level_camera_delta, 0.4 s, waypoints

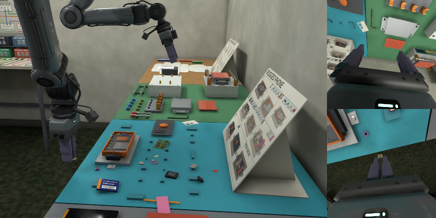R -271 400 783, 0 100 0, -13 0 -99, 12. L 47 198 1335, 34 94 -3, 7 0 100, 94. Base. Camera 458, 0 31 95, 100 -1 0

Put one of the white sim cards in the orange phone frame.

R513500517500541500497 L500500500
